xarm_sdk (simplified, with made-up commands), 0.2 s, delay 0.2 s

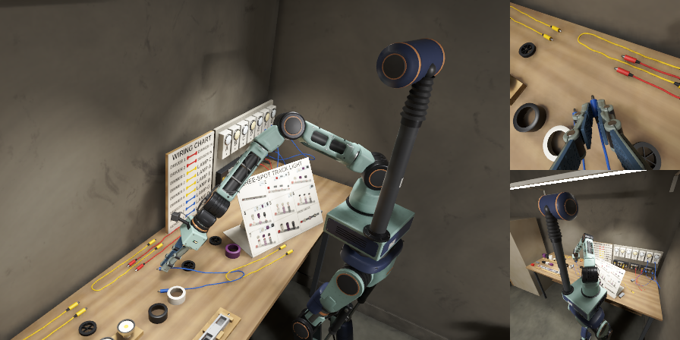R 412 621 78, 31 48 -82, 84 -55 0, 10. Base. Camera -433 1258 1036, 55 -69 -48, -74 -67 10
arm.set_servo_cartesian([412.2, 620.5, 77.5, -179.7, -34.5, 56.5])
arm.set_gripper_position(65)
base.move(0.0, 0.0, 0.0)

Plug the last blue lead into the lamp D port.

arm.set_servo_cartesian([408.7, 598.5, 153.6, -179.3, -32.4, 49.4])
arm.set_gripper_position(0)
base.move(0.0, -0.1, 0.0)
